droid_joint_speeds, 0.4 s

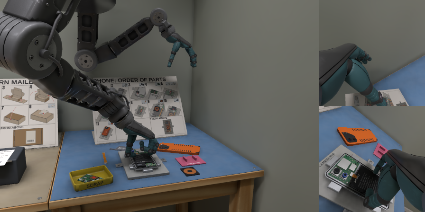R joints -33 15 -49 100 -55 -52 75, 161 -30 29, 0 0 -100, 100 -1 0, 26, tips 16 19 109, 16 74 109, 7 44 67, -10 41 60. L joints -11 19 -8 140 6 -89 20, 402 220 329, 0 0 -100, -100 0 0, 96, tips 15 12 123, 21 -106 124, 4 -106 125, -13 -107 122. Torso joints 589. Base. Camera -23 -805 368, 30 93 -20, 95 -30 1

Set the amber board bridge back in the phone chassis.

[-0.21, -0.07, -0.14, -0.03, -0.38, -0.14, 0.32, 0.83, 0.006, 0.016, -0.006, 0.002, -0.013, -0.002, 0.000, 0.000, 0.021, 0.000, -0.005, 0.018, 0.00, 0.00, 0.00, 0.00, 0.00, 0.00, 0.00, 0.00, 0.000, 0.000, 0.000, 0.000, 0.000, 0.000, 0.000, 0.000, 0.000, 0.000, 0.000, 0.000, -0.001, 0.000, 0.000, 0.000]
